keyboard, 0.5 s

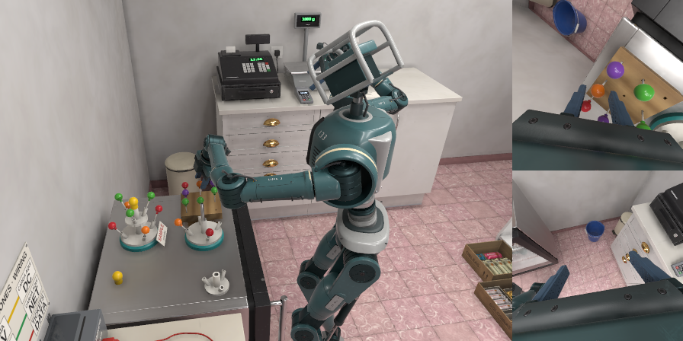R 253 594 1741, -63 75 22, 1 -27 96, 110. L -205 847 1291, -32 91 26, 44 38 -81, 42. Base. Camera 943, 0 53 85, 100 -1 0

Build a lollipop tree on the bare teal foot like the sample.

L> a6 f17 w4
